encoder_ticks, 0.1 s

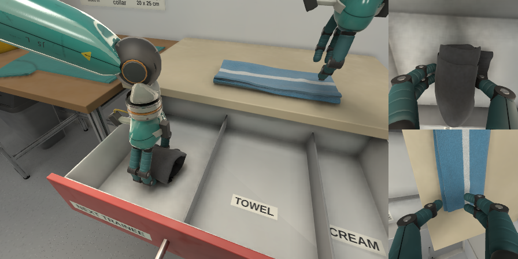R joints 88 29 -71 55 72 -73 46, 657 -94 885, 29 0 -96, 96 -1 29, 40, tips 0 -29 145, 12 28 147, -12 28 146. L joints 66 52 -84 95 -111 64 62, 419 207 698, -1 1 -100, 100 -1 -1, 61, tips 0 40 145, 12 -39 147, -12 -38 147. Torso joints 476. Base. Head 20 40. Camera 188 29 1038, 72 26 -64, 34 -94 0
3047,2380,1238,2676,2863,1223,2575,40,0,-29,145,12,28,147,-12,28,146,2794,2637,1088,3132,783,2778,2754,61,0,40,145,12,-39,147,-12,-38,147,476,0,0,2048,2277,2503

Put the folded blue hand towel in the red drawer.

3047,2380,1238,2676,2863,1223,2575,40,0,-29,145,12,28,147,-12,28,146,2796,2640,1089,3136,784,2781,2755,61,0,40,145,12,-38,147,-12,-38,147,476,0,0,2048,2276,2503
